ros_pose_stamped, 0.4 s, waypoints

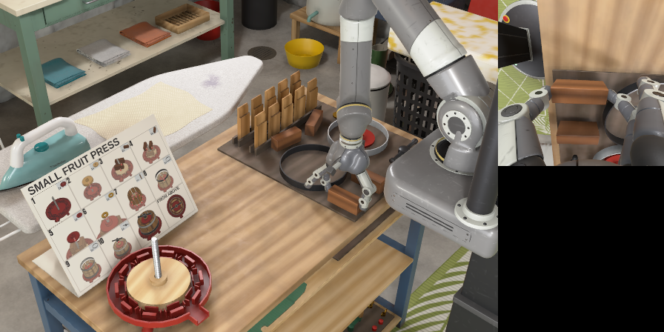R 386 -42 50, 0 0 -100, 100 5 0, 94, tips 0 -63 176, 30 105 172, 0 55 178, -30 106 171. Base. Camera -435 1197 1266, 55 -57 -61, -72 -69 0
pose: {position: {x: 0.3860, y: -0.0419, z: 0.0497}, orientation: {x: 0.690, y: 0.724, z: 0.000, w: 0.001}}
gripper: {position: 0.0945}
thumb: {thumb_x: 0.0000, thumb_y: -0.0628, thumb_z: 0.1762}
index: {index_x: 0.0303, index_y: 0.1049, index_z: 0.1719}
middle: {middle_x: 0.0000, middle_y: 0.0550, middle_z: 0.1781}
ring: {ring_x: -0.0303, ring_y: 0.1060, ring_z: 0.1709}
base: {forward: 0.0000, left: 0.0000, turn_left: 0.000}

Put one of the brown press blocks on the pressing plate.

pose: {position: {x: 0.3878, y: -0.0257, z: 0.0652}, orientation: {x: 0.705, y: 0.709, z: 0.000, w: 0.001}}
gripper: {position: 0.0797}
thumb: {thumb_x: 0.0000, thumb_y: -0.0518, thumb_z: 0.1762}
index: {index_x: 0.0303, index_y: 0.1008, index_z: 0.1740}
middle: {middle_x: 0.0000, middle_y: 0.0395, middle_z: 0.1772}
ring: {ring_x: -0.0303, ring_y: 0.0989, ring_z: 0.1742}
